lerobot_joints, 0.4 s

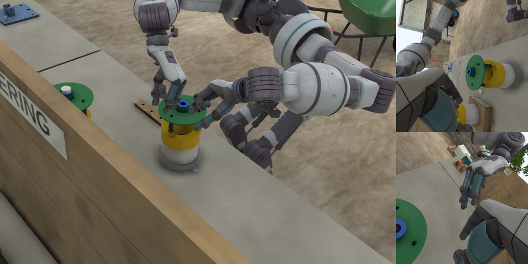R joints 144 -7 -82 51 112 -64 -48, 819 362 313, 35 7 -93, -19 98 0, 12, tips 21 36 153, 23 81 155, 9 54 93. L joints -9 110 60 80 148 -76 -115, 765 476 328, 64 -21 -74, 32 95 0, 31, tips 21 -22 153, 21 -94 154, 9 -54 93. Torso joints 272. Camera 1360 1362 1159, -43 -63 -64, -86 51 8
{"right_j1.pos": 144.1, "right_j2.pos": -6.9, "right_j3.pos": -82.2, "right_j4.pos": 51.5, "right_j5.pos": 111.5, "right_j6.pos": -64.5, "right_j7.pos": -48.2, "right_grip.pos": 10, "right_thumb_x.pos": 21.2, "right_thumb_y.pos": 35.7, "right_thumb_z.pos": 152.9, "right_index_x.pos": 23.1, "right_index_y.pos": 80.7, "right_index_z.pos": 154.9, "right_middle_x.pos": 8.7, "right_middle_y.pos": 54.5, "right_middle_z.pos": 92.7, "left_j1.pos": -8.6, "left_j2.pos": 110.1, "left_j3.pos": 60.2, "left_j4.pos": 80.0, "left_j5.pos": 147.6, "left_j6.pos": -75.6, "left_j7.pos": -115.2, "left_grip.pos": 26, "left_thumb_x.pos": 21.5, "left_thumb_y.pos": -22.3, "left_thumb_z.pos": 153.3, "left_index_x.pos": 21.5, "left_index_y.pos": -93.6, "left_index_z.pos": 154.5, "left_middle_x.pos": 8.8, "left_middle_y.pos": -54.1, "left_middle_z.pos": 93.0, "t1.pos": 272.4}

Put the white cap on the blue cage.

{"right_j1.pos": 138.5, "right_j2.pos": 2.8, "right_j3.pos": -81.6, "right_j4.pos": 62.5, "right_j5.pos": 110.9, "right_j6.pos": -61.2, "right_j7.pos": -55.0, "right_grip.pos": 25, "right_thumb_x.pos": 21.2, "right_thumb_y.pos": 22.9, "right_thumb_z.pos": 153.9, "right_index_x.pos": 20.9, "right_index_y.pos": 92.6, "right_index_z.pos": 154.9, "right_middle_x.pos": 8.7, "right_middle_y.pos": 54.5, "right_middle_z.pos": 92.8, "left_j1.pos": -8.7, "left_j2.pos": 110.0, "left_j3.pos": 60.3, "left_j4.pos": 80.0, "left_j5.pos": 147.5, "left_j6.pos": -75.6, "left_j7.pos": -115.2, "left_grip.pos": 26, "left_thumb_x.pos": 21.2, "left_thumb_y.pos": -22.1, "left_thumb_z.pos": 153.3, "left_index_x.pos": 21.2, "left_index_y.pos": -94.3, "left_index_z.pos": 154.3, "left_middle_x.pos": 8.8, "left_middle_y.pos": -54.2, "left_middle_z.pos": 92.8, "t1.pos": 272.4}
